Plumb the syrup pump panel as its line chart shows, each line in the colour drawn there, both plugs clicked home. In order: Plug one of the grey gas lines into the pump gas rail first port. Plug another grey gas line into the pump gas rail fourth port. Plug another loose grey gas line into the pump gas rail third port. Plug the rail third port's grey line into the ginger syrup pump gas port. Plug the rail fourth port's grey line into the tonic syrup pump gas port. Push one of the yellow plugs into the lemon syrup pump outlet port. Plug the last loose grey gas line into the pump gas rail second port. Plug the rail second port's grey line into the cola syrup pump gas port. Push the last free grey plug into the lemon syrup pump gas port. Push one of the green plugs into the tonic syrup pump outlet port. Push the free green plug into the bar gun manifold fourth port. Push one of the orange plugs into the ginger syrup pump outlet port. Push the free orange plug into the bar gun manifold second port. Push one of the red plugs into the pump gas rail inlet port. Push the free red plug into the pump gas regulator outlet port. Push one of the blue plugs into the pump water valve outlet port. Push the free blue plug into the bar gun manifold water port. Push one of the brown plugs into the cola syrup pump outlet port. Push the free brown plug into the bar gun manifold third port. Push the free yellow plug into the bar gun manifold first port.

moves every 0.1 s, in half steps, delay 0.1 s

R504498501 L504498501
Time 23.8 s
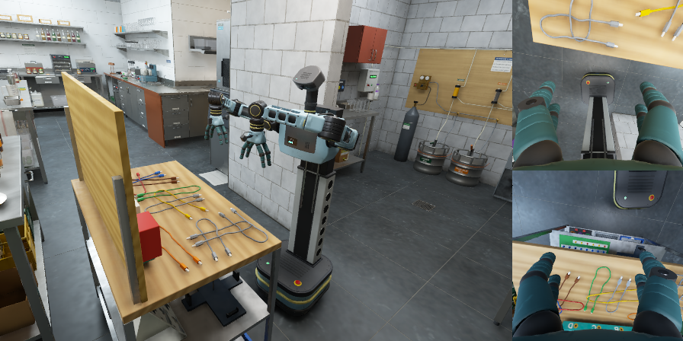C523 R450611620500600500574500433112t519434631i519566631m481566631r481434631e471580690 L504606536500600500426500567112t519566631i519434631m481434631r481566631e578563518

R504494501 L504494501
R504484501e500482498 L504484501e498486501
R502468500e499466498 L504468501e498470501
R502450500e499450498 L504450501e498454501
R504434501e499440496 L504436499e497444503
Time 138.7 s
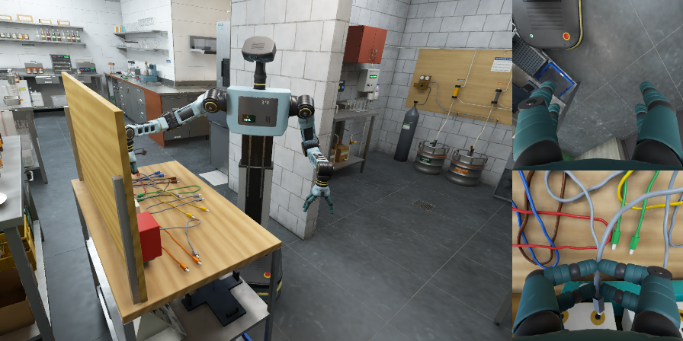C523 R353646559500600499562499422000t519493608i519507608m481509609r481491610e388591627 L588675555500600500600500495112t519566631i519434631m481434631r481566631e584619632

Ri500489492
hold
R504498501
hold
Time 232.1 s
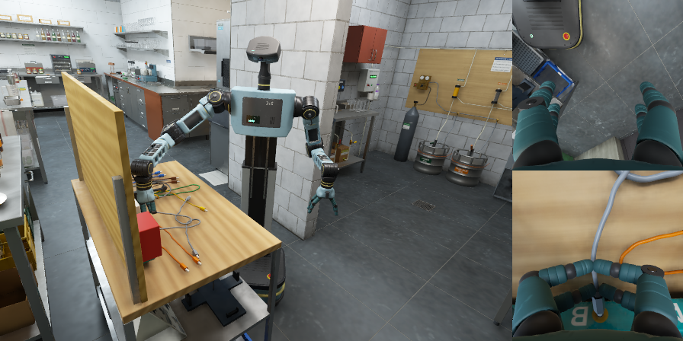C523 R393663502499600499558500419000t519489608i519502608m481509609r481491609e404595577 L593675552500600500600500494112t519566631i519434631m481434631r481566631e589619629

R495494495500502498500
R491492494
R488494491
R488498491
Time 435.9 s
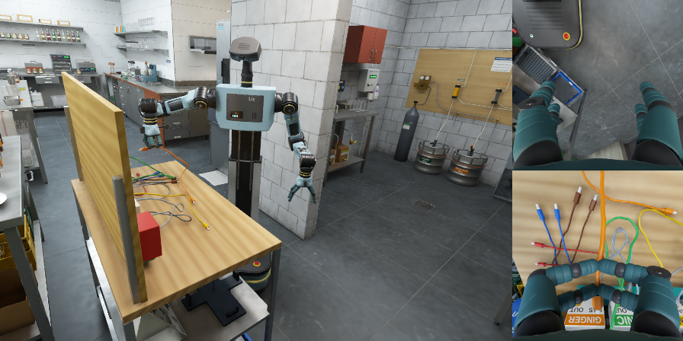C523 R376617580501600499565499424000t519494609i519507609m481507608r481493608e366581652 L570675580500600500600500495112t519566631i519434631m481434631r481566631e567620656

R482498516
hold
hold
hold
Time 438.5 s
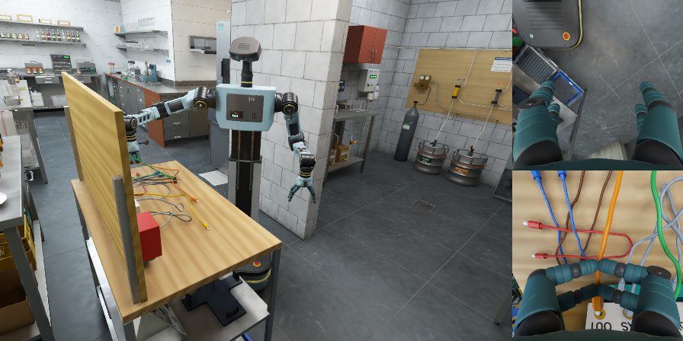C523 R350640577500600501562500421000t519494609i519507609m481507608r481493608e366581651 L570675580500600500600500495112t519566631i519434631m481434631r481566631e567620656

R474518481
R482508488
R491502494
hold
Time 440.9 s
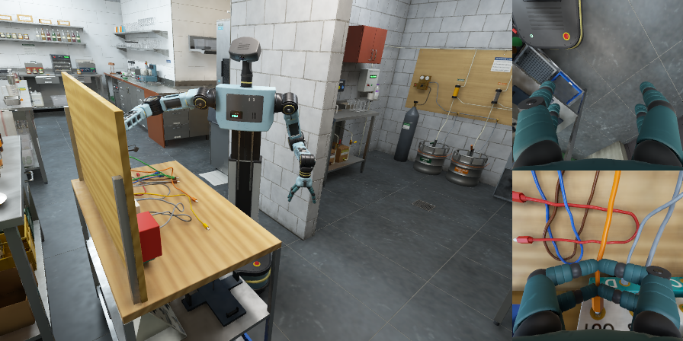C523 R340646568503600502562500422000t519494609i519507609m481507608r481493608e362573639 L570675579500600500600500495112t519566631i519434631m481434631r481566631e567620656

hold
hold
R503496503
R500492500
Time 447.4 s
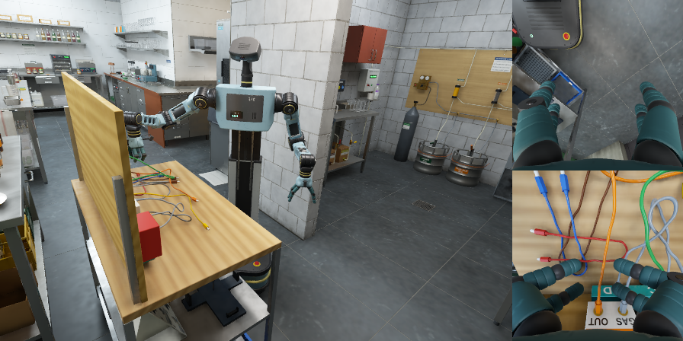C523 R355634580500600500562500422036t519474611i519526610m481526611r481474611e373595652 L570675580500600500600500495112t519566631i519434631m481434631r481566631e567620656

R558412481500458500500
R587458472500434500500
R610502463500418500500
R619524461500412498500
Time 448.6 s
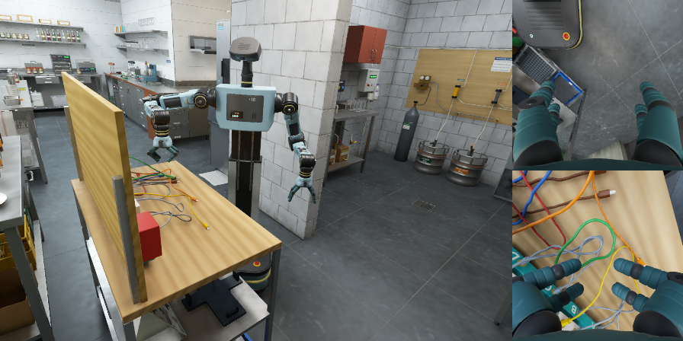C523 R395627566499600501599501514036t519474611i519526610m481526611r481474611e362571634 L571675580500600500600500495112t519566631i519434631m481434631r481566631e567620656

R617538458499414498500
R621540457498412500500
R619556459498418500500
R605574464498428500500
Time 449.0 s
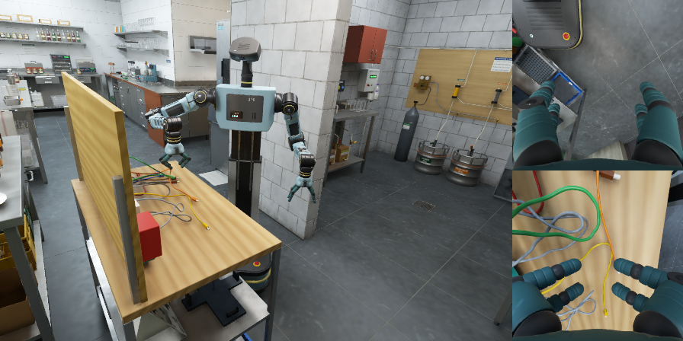C523 R409633561500600501587499550036t519474611i519526610m481526611r481474611e369589622 L570675580500600500600500495112t519566631i519434631m481434631r481566631e567620656

R578586476498452500500
R548586487496474499500
R526574494
R515558499
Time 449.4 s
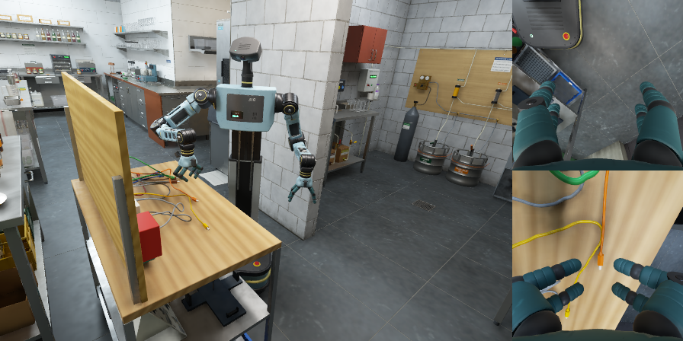C523 R426646555500600501561500579036t519474611i519526610m481526611r481474611e379599614 L571675579500600500600500495112t519566631i519434631m481434631r481566631e567620656

R506534501
hold
hold
hold
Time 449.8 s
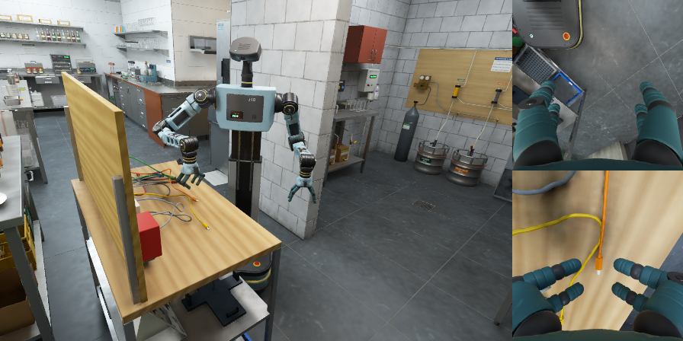C523 R428654554500600500560500580036t519474611i519526610m481526611r481474611e380601614 L571675580500600500600500495112t519566631i519434631m481434631r481566631e567620656

R500500502
hold
hold
R500500502
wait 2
R512514495500502500500t500504499i500496499m500497499r500503499
R524532487500504500500
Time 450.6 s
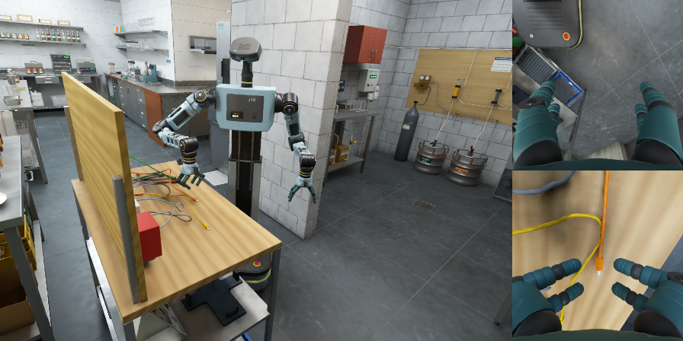C523 R428654554500600499560500580036t519474611i519526610m481526611r481474611e380601614 L571675580500600500600500495112t519566631i519434631m481434631r481566631e567620656

R539552476500506500500t500503499m500497499r500503499
R546564472500508500500t500501498i500499498m500498498r500502498
R539568476t500501499i500499499m500498499r500502499
R526564486
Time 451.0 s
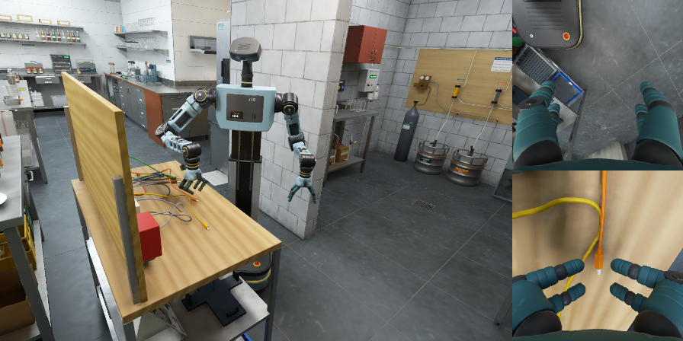C523 R433661551500600500562500578029t519477609i519523609m481523609r481477609e386605611 L571675580500600500600500495112t519566631i519434631m481434631r481566631e567620656

R514552495498502500500
R504540499
R501526502
R500514502
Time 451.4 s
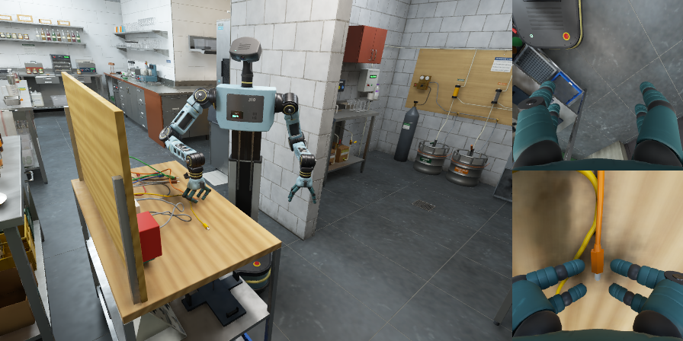C523 R436671549500600500564500577028t519478609i519522609m481522609r481478609e390609610 L571675580500600500600500495112t519566631i519434631m481434631r481566631e567620656

R500506502
Rt500500501
hold
hold
R501504502t500510501i500489500m500490500r500511500
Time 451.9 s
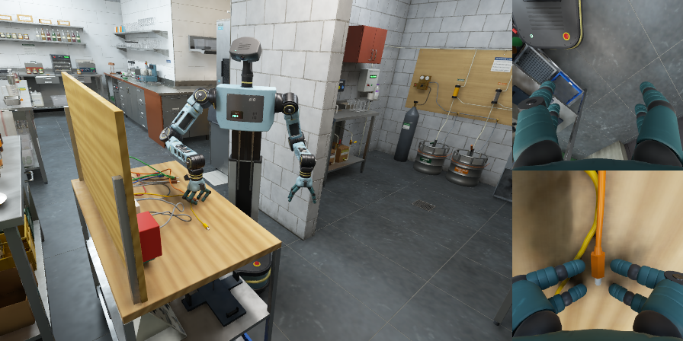C523 R436672549500600500564500577027t519479608i519522609m481522609r481478609e391609610 L571675580500600500600500495112t519566631i519434631m481434631r481566631e567620656

Rt500503499i500494497m500494497r500506497
Rt500498500i500497500m500497500r500503500
Rt500495501i500496501m500496501r500504501
hold
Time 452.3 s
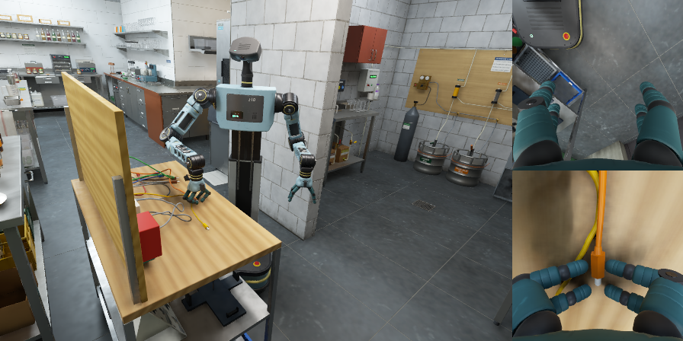C523 R436673549500600500564500577018t519482607i519516607m481516608r481484608e391609610 L571675580500600500600500495112t519566631i519434631m481434631r481566631e567620656

Ri500496501m500496501r500504501
Rt500506498i500493495m500492495r500507495
Rt500503502i500499500m500498500r500501500
Rt500503502
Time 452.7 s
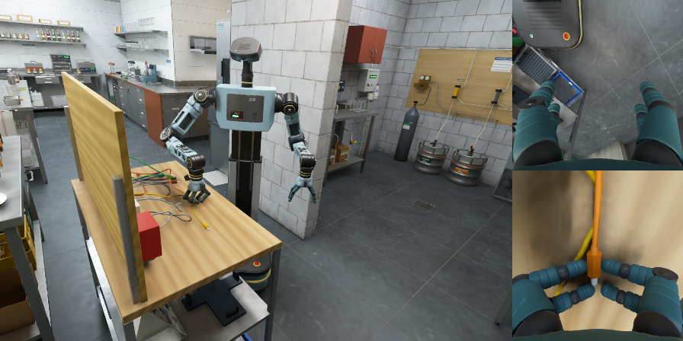C523 R437673549500600500564500577012t519482607i519511608m481510607r481490607e391609610 L571675580500600500600500495112t519566631i519434631m481434631r481566631e567620656

Rt500503499i500492496m500494497r500507497
Rt500509493i500483487m500485488r500515488
Rt500512490i500480482m500482484r500518484
Rt500511493i500483486m500487490r500513490
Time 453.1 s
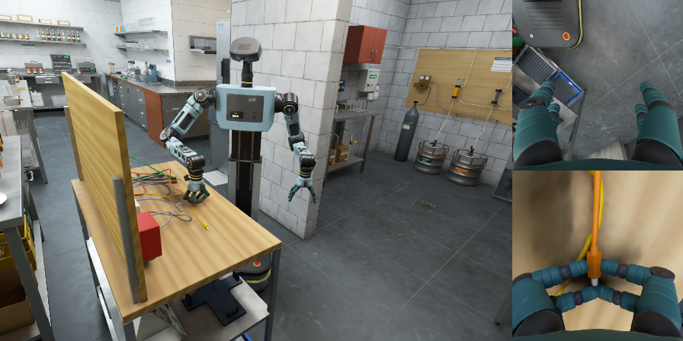C523 R436673549500600500564500577009t519484607i519509608m481506606r481494606e391609610 L571675580500600500600500495112t519566631i519434631m481434631r481566631e567620656

Rt500509495i500485489m500490493r500511493
Ri500487490m500491494r500509494
Rt500508496i500487490m500491494r500509494
Rt500507497i500488491m500492494r500508494
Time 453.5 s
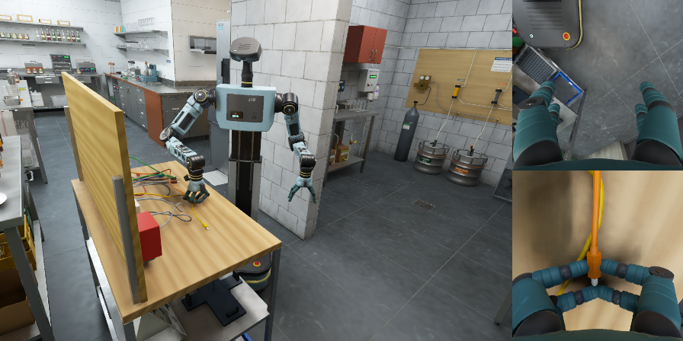C523 R436673549500600500564500577008t519484607i519509608m481505606r481495606e391609610 L571675580500600500600500495112t519566631i519434631m481434631r481566631e567620656

Ri500489492m500493495r500507495
R500502502t500506497
Ri500490492r500506495
R501502502t500506498i500490493m500494496r500506496
R508498502500498500500
R518494502500494500500i500491493
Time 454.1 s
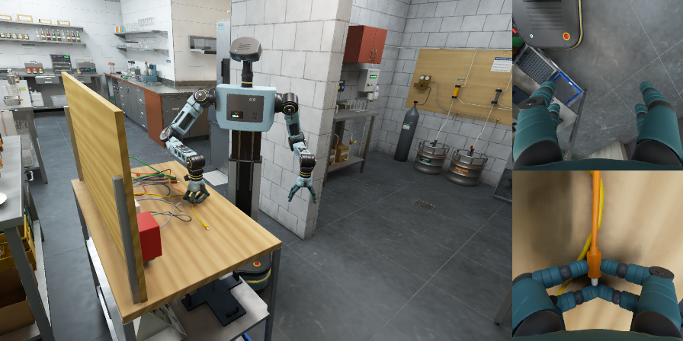C523 R436673549500600500564500577009t519484607i519509609m481505607r481495607e391609610 L571675580500600500600500495112t519566631i519434631m481434631r481566631e567620656

R534494502500490500500
R547494503500486500500t500505497i500491493m500495496r500505496
R547500503500486500500i500491494m500495497r500505497
R536504503500488498500t500505498i500492494m500496497r500504497
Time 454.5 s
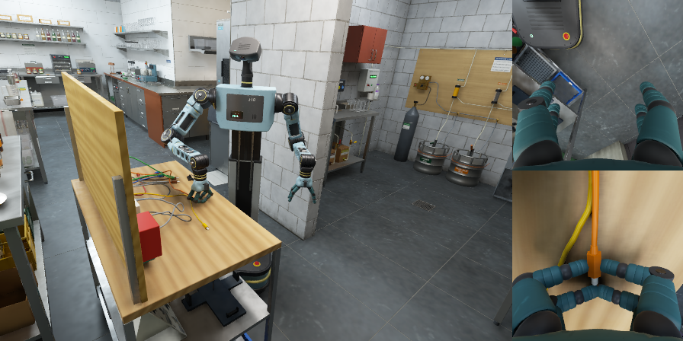C523 R441672549500600500560500580009t519484608i519509609m481506607r481494607e393610608 L571675580500600500600500495112t519566631i519434631m481434631r481566631e567620656

R522504501500492498500
Rt500504498i500492494m500496497
Ri500492495r500504497
hold
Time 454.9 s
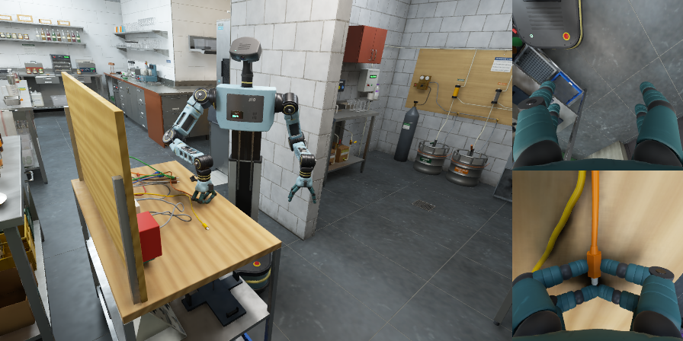C523 R446673549500600500556500583009t519484608i519509609m481506607r481494607e396611607 L571675580500600500600500495112t519566631i519434631m481434631r481566631e567620656

Ri500493495
hold
Rt500502499i500496498m500498499r500502499
Rt500499500i500499500m500501500r500501500
R500502502t500498500i500502500m500502500r500498500
Rt500496500i500504500m500504500r500496500
Rt500492502i500515499m500515500r500484500
Rt500488506i500520501m500517503r500482503
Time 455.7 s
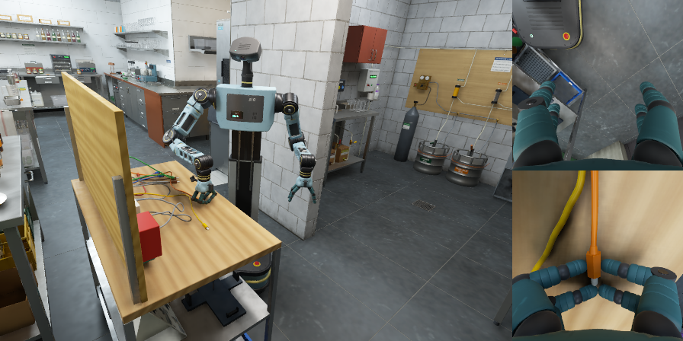C523 R446673549501600500556500583014t519481608i519511609m481508608r481492608e396611607 L571675580500600500600500495112t519566631i519434631m481434631r481566631e567620656

Rt500492504i500520501m500514503
Rt500493504i500509501m500508502r500492502
Rt500494503i500502501
Rt500494503i500501501
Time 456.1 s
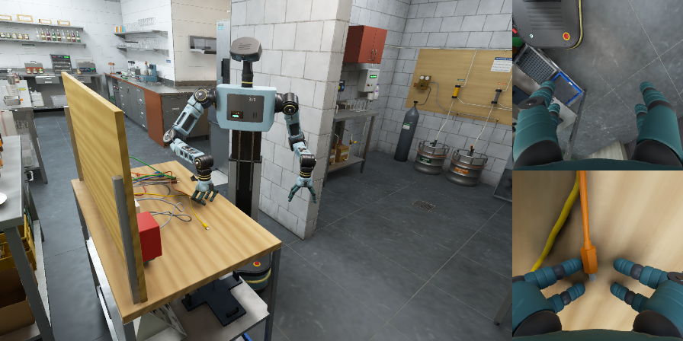C523 R446672549500600500556500583036t519474611i519526610m481525610r481475611e396611606 L571675580500600500600500495112t519566631i519434631m481434631r481566631e567620656

Rt500494503
Rt500494503m500501500
R498494501t500494503
R498478500t500494503
R490456506
R478430515500500500500t500500499
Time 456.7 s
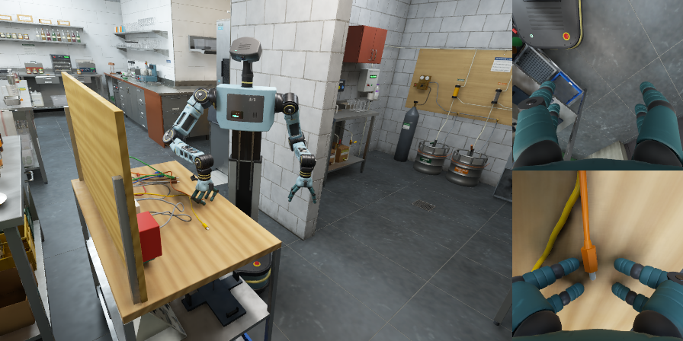C523 R446671549500600500556500583040t519470614i519527611m481526610r481474611e396610606 L571675580500600500600500495112t519566631i519434631m481434631r481566631e567620656

R467422525t500503497
R462428528t500503497
R465444525t500502498
R471458520
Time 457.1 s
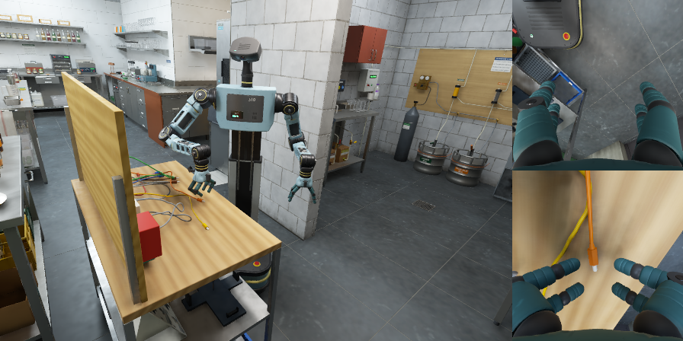C523 R443661551500600499556500583039t519472612i519527611m481526610r481474611e390607608 L571675580500600500600500495112t519566631i519434631m481434631r481566631e567620656

R480472514
hold
hold
hold
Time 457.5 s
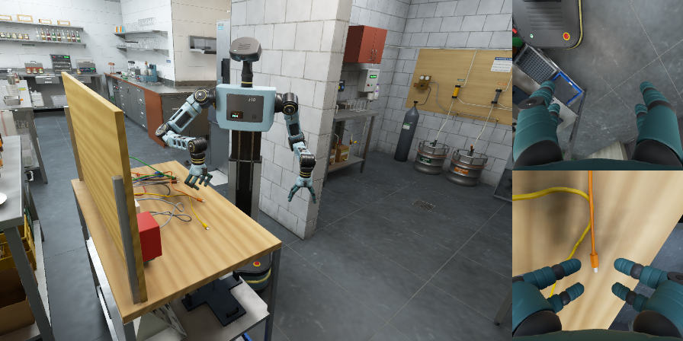C523 R438654554500600500556500583037t519473611i519527611m481526610r481474611e386604610 L571675580500600500600500495112t519566631i519434631m481434631r481566631e567620656

hold
R491514504505496505500t500504498i500496498m500495498r500504498
R480530507508492510500t500502499i500497499m500497499r500502499
R469550511510488517500t500507496i500488494m500489494r500511494
R462562513510486519500t500505499i500493499m500495499r500506499
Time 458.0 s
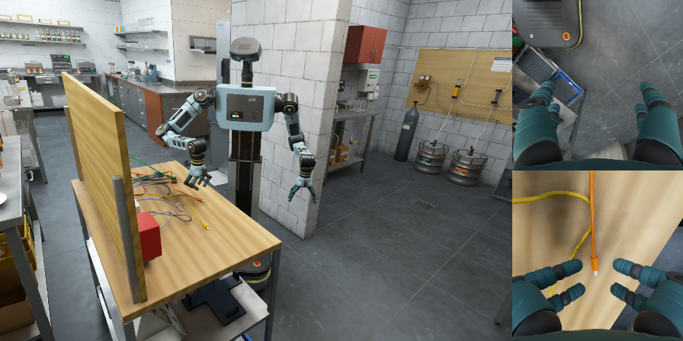C523 R436656555498600502554499584033t519476610i519525610m481524609r481476610e386605610 L571675580500600500600500495112t519566631i519434631m481434631r481566631e567620656

R468564513508488516500t500505500i500495500m500495500
R477560509t500504501i500498501m500498502r500502502
R488548505503496505500t500505498i500492496m500493497r500507497
R495538505t500501500i500499500m500500501r500500501
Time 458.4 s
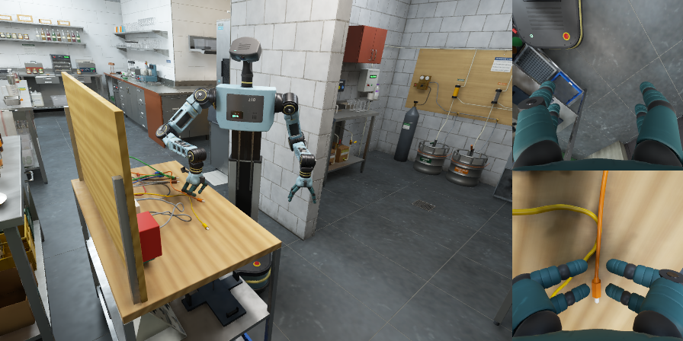C523 R431667556489599507549500587019t519482609i519517609m481517608r481482608e387605610 L571675580500600500600500495112t519566631i519434631m481434631r481566631e567620656

R500524502t500500501i500501501m500501501r500499501
R501516502r500498502e507510506
hold
hold
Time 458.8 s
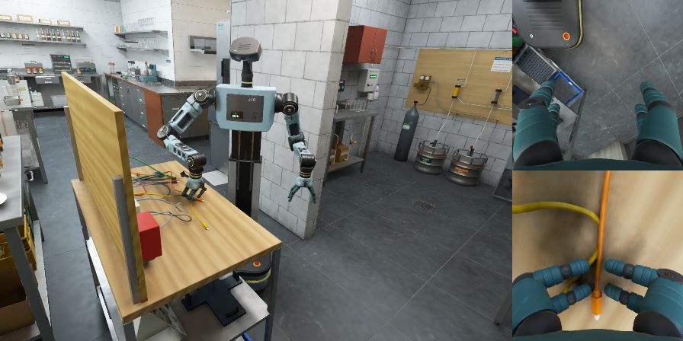C523 R430672556488599508548499588016t519483609i519515608m481516609r481484609e388607610 L571675580500600500600500495112t519566631i519434631m481434631r481566631e567620656

R500500502
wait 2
Rt500505499i500495500m500495500r500505500
Rt500505500
Rt500505500i500495500
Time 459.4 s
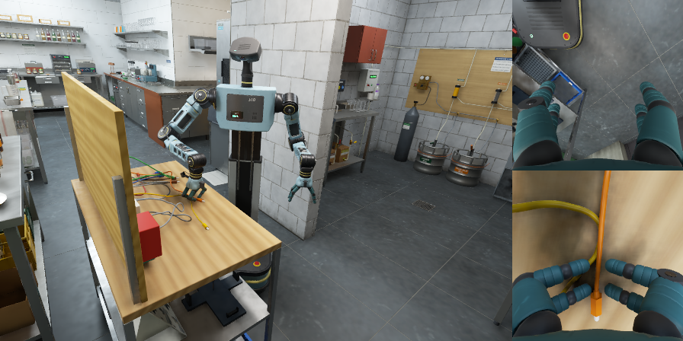C523 R430672557488599507548499588015t519484609i519516609m481516609r481485609e388607610 L571675580500600500600500495112t519566631i519434631m481434631r481566631e567620656

Rt500505500i500495500m500495500r500504500
Rt500505500i500495500m500496501r500504501
Rt500505500i500495500m500496501r500504501
Rt500505500i500495500m500501500r500499500
